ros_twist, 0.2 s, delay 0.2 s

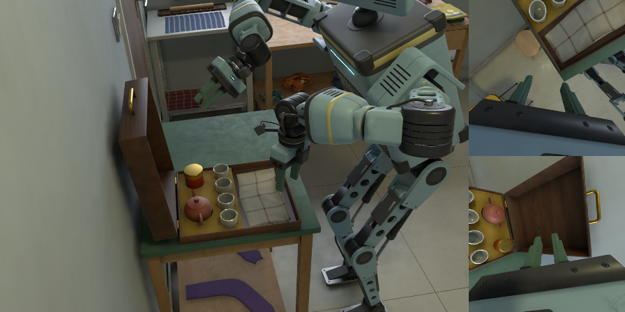R 588 38 331, 83 23 -51, 52 1 85, 21. L 417 284 202, 9 2 -100, -79 -61 -8, 57. Base. Camera 716 1179 998, -14 -79 -60, -97 22 -6

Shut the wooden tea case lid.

right_twist: {linear: {x: 0.195, y: 0.032, z: 0.150}, angular: {x: 0.10, y: -0.54, z: 0.18}}
right_gripper: {position: 0.021}
left_twist: {linear: {x: 0.055, y: 0.142, z: 0.000}, angular: {x: -0.04, y: 0.11, z: 0.55}}
left_gripper: {position: 0.060}
cmd_vel: {linear: {x: 0.000, y: 0.000}, angular: {z: 0.00}}
